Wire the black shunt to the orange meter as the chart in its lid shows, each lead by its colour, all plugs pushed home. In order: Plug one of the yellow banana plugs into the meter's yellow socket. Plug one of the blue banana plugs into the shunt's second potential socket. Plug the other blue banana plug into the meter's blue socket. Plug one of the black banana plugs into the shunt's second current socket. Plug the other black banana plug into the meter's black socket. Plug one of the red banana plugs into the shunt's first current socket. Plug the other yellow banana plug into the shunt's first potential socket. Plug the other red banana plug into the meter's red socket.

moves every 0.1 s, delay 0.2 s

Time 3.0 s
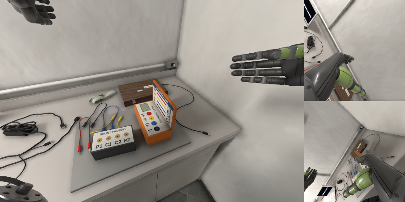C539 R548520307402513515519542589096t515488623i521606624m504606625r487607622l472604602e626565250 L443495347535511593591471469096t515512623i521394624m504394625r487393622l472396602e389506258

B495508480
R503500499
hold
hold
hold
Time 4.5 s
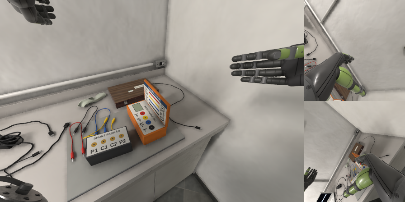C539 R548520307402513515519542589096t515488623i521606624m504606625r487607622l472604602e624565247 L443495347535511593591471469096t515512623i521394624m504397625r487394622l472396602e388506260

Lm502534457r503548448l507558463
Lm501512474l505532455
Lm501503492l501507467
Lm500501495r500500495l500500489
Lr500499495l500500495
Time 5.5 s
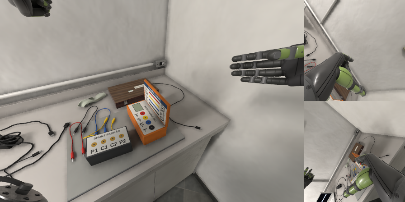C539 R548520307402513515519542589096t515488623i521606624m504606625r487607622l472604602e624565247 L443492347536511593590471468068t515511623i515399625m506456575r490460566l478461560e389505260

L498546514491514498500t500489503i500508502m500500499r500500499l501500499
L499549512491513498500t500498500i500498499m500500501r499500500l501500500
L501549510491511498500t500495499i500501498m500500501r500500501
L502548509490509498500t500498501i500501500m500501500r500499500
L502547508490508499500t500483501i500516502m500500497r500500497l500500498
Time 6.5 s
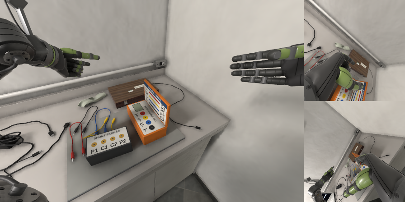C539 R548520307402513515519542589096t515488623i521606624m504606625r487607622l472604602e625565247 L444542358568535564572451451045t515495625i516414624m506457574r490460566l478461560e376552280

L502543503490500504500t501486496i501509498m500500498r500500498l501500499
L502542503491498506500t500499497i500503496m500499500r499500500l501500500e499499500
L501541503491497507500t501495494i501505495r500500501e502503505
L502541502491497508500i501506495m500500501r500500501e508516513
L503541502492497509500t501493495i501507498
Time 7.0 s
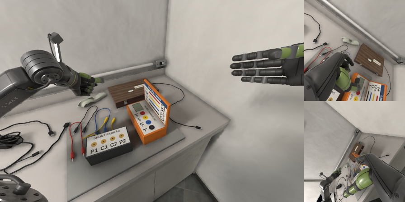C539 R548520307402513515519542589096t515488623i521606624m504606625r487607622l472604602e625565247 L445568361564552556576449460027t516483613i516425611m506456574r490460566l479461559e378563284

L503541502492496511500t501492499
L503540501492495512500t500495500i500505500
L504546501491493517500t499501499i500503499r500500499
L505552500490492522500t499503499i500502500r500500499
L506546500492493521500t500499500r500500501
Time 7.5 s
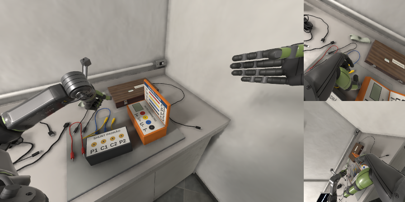C539 R548520307402513515519542589096t515488623i521606624m504606625r487607622l472604602e625565247 L445592363548572551588460474014t517474607i517433608m506457574r490460566l479461560e385574293

L505534499495494517500r500500501e521508518
L504527498496496515500t501496500e513488519
L502526498497496514500t501494497i501508497m500500499r500500498l500500499e512480520
L500527498497497511500t501498500i500501500m500500501r500500499l499500500e511488515
L500525498498499508500t501495499i501505499m500500499r500500499l500500499e509497509
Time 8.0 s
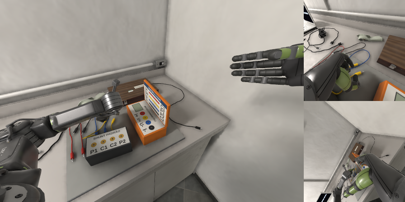C539 R548520306402513515519542589096t515488623i521606624m504606625r487607622l472604602e624565246 L446615363514589544599491488012t517473606i517434607m506457574r490460566l479461560e398582305

L500519498t500502501i499496501m500500501r500500501l500500501e506499505
L500511498e503497503
L500505498i499497501e501499501
L500501498499500500500t500501501
L500499499
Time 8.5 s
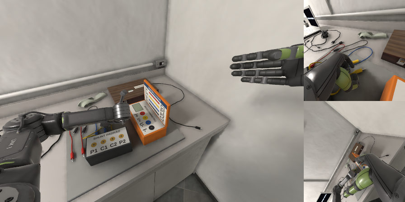C539 R548520306402513515519542589096t515488623i521606624m504606625r487607622l472604602e624565246 L446626363504590543600500490010t518471606i517435607m506457574r490460566l478461560e401578309

hold
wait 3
L500498498
hold
hold
hold
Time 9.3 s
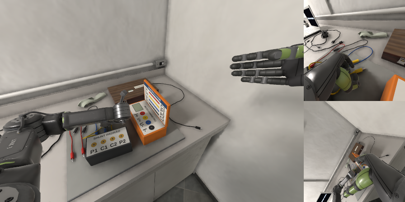C539 R548520306402513515519542589096t515488623i521606624m504606625r487607622l472604602e624565246 L446626363504591542600500490011t518472607i517434608m506457575r490460566l478461560e401578309

L500499500
L500501501501501500500
L501502503501503500500e500495502
L501502503500503500500e499493502
L500501503500503500500e500493502
L500502504500503500500e499495501
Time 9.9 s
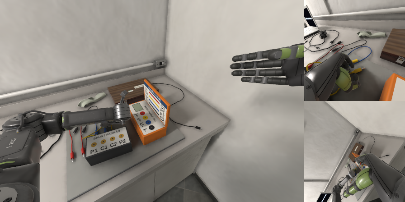C539 R548520306402513515519542589096t515488623i521606624m504606625r487607622l472604602e624565246 L446626364505590542599500487011t518472607i517434608m506457575r490460566l478461560e401577310

L500503502e500497501
L499503501e500497501
L498503500e500497501
L498503499
L498503499
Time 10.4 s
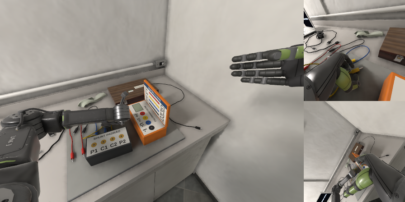C539 R548520306402513515519542589096t515488623i521606624m504606625r487607622l472604602e625565246 L446629365507591542599500484011t518472607i517434608m506457575r490460566l478461560e401575310

L498503499
L498504499
L498504499
L498503499
L498503499
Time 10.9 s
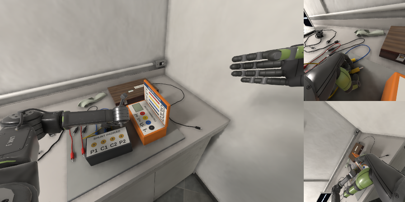C539 R548520306402513515519542589096t515488623i521606624m504606625r487607622l472604602e625565246 L445631366507591542599500485011t518472607i517434608m506457575r490460566l478461560e401575310

L498504499
L500499499
hold
hold
L500499499
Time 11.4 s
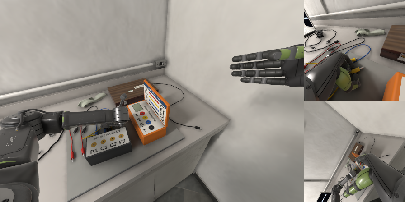C539 R548520307402513515519542589096t515488623i521606624m504606625r487607622l472604602e624565247 L445632366506591541599500485011t518472607i517434608m506457575r490460566l479461560e400575310

hold
Ll501500500
hold
hold
Lt500495500i501505500
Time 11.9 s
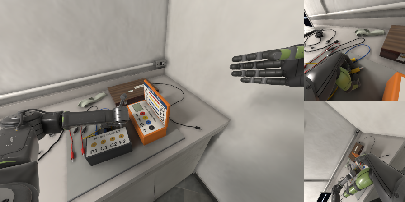C539 R548520306402513515519542589096t515488623i521606624m504606625r487607622l472604602e624565246 L445632366506591542599500485011t518472607i517434608m506457575r490460566l479461560e400575310

hold
Li501505500
Li500505500
Lt500499500i500505500
Lt500498500i500505500
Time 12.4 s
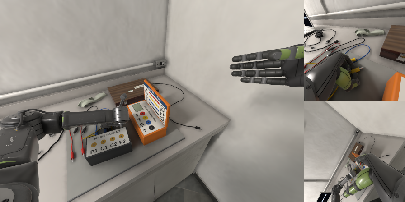C539 R548520306402513515519542589096t515488623i521606624m504606625r487607622l472604602e624565246 L445632366506591542599500485004t518467607i518439608m506457575r490460566l479461560e400575310

Lt500497500i500499500
Lt500500499i500502499
Lt500497497i501505497m500500498r500500498l500500498
Lt500498498m500500497r500500497
Lt500496498i501506497m500500497l500500497
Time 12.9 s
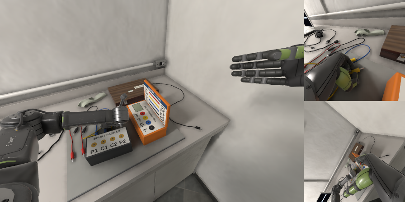C539 R548520306402513515519542589096t515488623i521606624m504606625r487607622l472604602e624565246 L445632366507591542599500485001t518466607i518442608m506457575r490460566l479461560e400575310

Lt500495498m500500497r500500497
Lt500496498i501505498m500500497r500500497l501500497
Lm500500497r500500497
Lm500500497r500500497l501499498
Lt500498499i500503499m500500499r500500499l500500499
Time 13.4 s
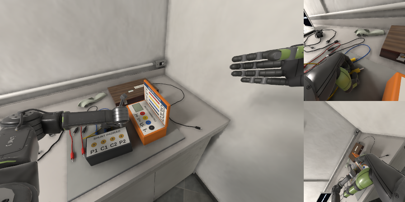C539 R548520306402513515519542589096t515488623i521606624m504606625r487607622l472604602e625565246 L445632366507591542599500485001t518466606i518443608m506457570r490460562l479461556e400575310

Lt500499500i500501500m500500501r500500501l500500501
Lt500502500i500498500m500500502
Lt500505501i500496499
Lt500508501i499491499m500500502r500500502l500500502
Lt500504500m500500502
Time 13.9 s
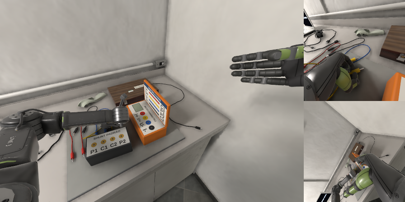C539 R548520306402513515519542589096t515488623i521606624m504606625r487607622l472604602e624565246 L445632366507591542599500485002t518467606i518442608m506457569r490460561l479461555e400575310

Lm500500504r500500503l500500503
Li500499500
L502496498
L505489498500501500500r500500502l500500501
L504485495l500500501
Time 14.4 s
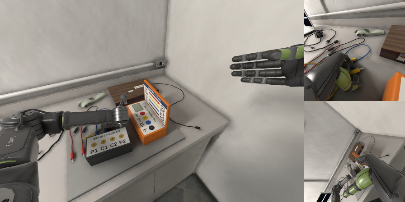C539 R548520306402513515519542589096t515488623i521606624m504606625r487607622l472604602e624565246 L445632366506591542599500485012t518472606i518434607m506457573r491460565l479461558e400575310

L497486489m500500501
L493490487
hold
hold
hold
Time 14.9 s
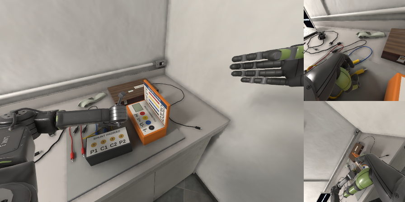C539 R548520306402513515519542589096t515488623i521606624m504606625r487607622l472604602e624565246 L445626362507591542599500484011t518472606i518434607m506457574r491460566l479461559e398573309

L500499499
hold
hold
hold
L501500501500501500500
L502501503
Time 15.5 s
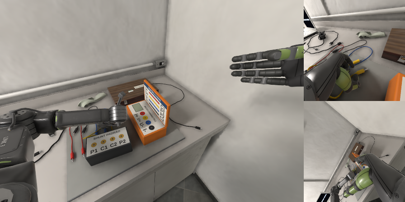C539 R548520306402513515519542589096t515488623i521606624m504606625r487607622l472604602e624565246 L444626361507591542599500484011t518472606i518434607m506457574r491460566l479461559e398573308

L503501503500502500500
L503501503
L503501503501502500500
L503500503501502500500
L503501503500502500500
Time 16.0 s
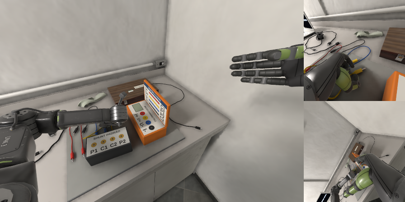C539 R548520306402513515519542589096t515488623i521606624m504606625r487607622l472604602e624565246 L446627363508591541598500481011t518472606i518434607m506457574r491460566l479461559e399574309

L503501503
L501502502500501500500
L499502501
L498503500
L498504499
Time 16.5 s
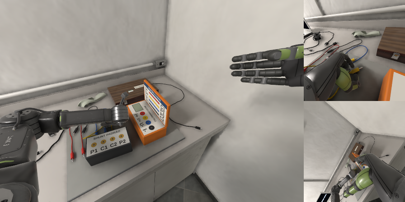C539 R548520306402513515519542589096t515488623i521606624m504606625r487607622l472604602e624565246 L447629365509591541598500478011t518472606i518434607m506457574r491460566l479461559e400574310

L498504499
L498503499
L498503499
L498504500
L498504500
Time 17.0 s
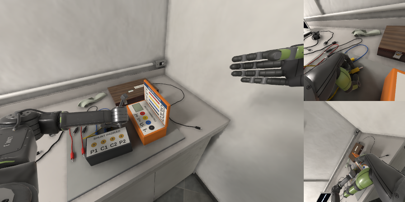C539 R548520306402513515519542589096t515488623i521606624m504606625r487607622l472604602e625565246 L446631366509591541598500478011t518472606i518434607m506457574r491460566l479461559e399575309

L500499499
hold
hold
hold
hold
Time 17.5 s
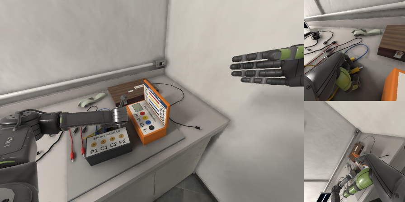C539 R548520306402513515519542589096t515488623i521606624m504606625r487607622l472604602e624565246 L445632366509591541598500478011t518472606i518434607m506457574r491460566l479461559e399575309

hold
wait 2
Lt500495500i500505500
hold
Li500505500
Lt500498500i501505500
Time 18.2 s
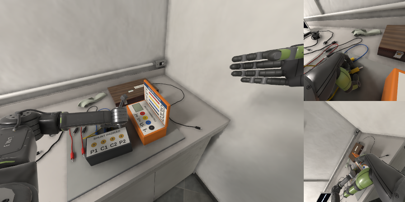C539 R548520306402513515519542589096t515488623i521606624m504606625r487607622l472604602e624565246 L446632366509591541598500478011t518472606i518434607m506457574r491460566l479461559e399575309

Li501505500
Lt500498500i501505500
Lt500497500i500505500
Lt500501500i500501500
Lt500498498i500503498m500500499r499499499l500500499
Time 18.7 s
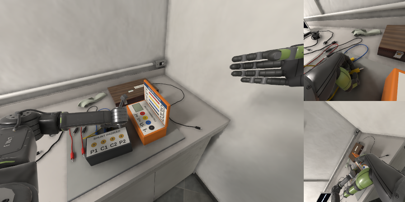C539 R548520306402513515519542589096t515488623i521606624m504606625r487607622l472604602e624565246 L446632366509591541598500478002t518467607i519442608m506457574r491460566l479461559e399575309

Lt501494496i502507495m500500497r500500497l500500497
L500500498t501491495i502508494l501500497
Lt500493497i501507496m500500497r500500497
L500499499t500495498i500506497m500500497r500500497l501499498
Lt500496499i501505498m500500497r500500497l500500498
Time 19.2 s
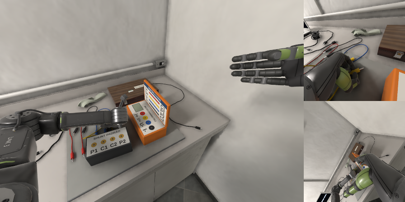C539 R548520306402513515519542589096t515488623i521606624m504606625r487607622l472604602e625565246 L446632366509591541598500478001t518466606i519444608m506457573r490460564l479461558e399575309

Li501505498m500500497r500500497l500500498
L500499499t500495498i501506497m500500497r500500497l500500498
Lt500491496i501509495m500500497r500499498l500499498
L500498499t501489494i502511493m500500497r500499498
L500491499l500499498
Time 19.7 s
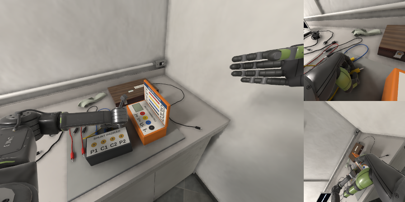C539 R548520306402513515519542589096t515488623i521606624m504606625r487607622l472604602e625565246 L446632366509591541598500478001t518466606i519444608m507457567r491460560l479461554e399575309

L500482499498499498500t501488494m500499498r499499498
L501474500492494490500l500499499
L502470500486489483500
L503470500483487479500t501487493i503513492m500499499r500498499
L504473499482485478500t500489494i502512493
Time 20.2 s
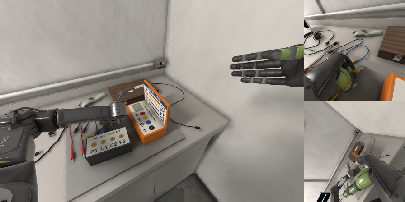C539 R548520306402513515519542589096t515488623i521606624m504606625r487607622l472604602e624565246 L446625366514592537598493482001t518466606i519444608m507456564r490459557l478459551e398572309

L507475498482484479500
L509477498482483479500
L511477497482482480500t502488494e506490507
L514478495482482481500t504488494e506486507
L517478494482481483500e508489508
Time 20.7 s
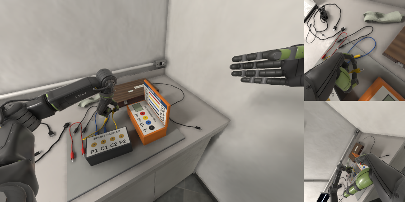C539 R548520306402513515519542589096t515488623i521606624m504606625r487607622l472604602e625565246 L450611365544589515587454519001t515466606i526446608m507455563r490457556l478459551e399567310

L519479494481481484500e509491508
L521482494480481484500t505488493i495510493e509492508
L523483493479481484500t506486492i496512492
L526485492478482486500t506483490i497515489
L528486492477483486500t505486492i500513491l500499499
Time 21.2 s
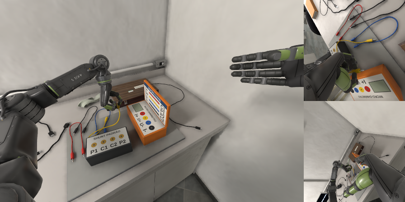C539 R548520306402513515519542589096t515488623i521606624m504606625r487607622l472604602e625565246 L461599362568573506554445564000t515465607i525445608m507455563r490457556l478459551e402561314

L530489492476484486500i503512492m500500499r500499499
L531492492476485486500t502486492
L532494493475487486500t502484491i503514491
L533497493475489486500t502481489i504516489
L534502494480491488500t502479487i504518487m500500501
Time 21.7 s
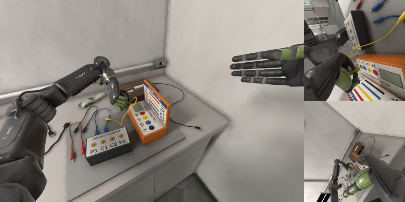C539 R548520306402513515519542589096t515488623i521606624m504606625r487607622l472604602e624565246 L477592358584555501516473595001t519466607i518445608m507455562r490456555l478458550e408566317

L532506495486494491500t501477485i505521484
L522507498492497495500t501476484i505522483
L512506500498499498500t502476484
hold
hold
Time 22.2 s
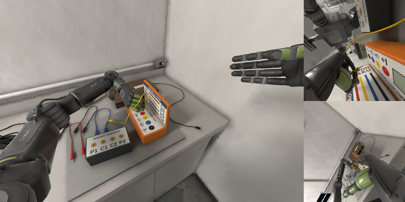C539 R548520306402513515519542589096t515488623i521606624m504606625r487607622l472604602e624565246 L494593357592538498500505600000t518465606i519444608m507455563r490456555l478458550e415574319

L499499498
hold
L500499499
hold
hold
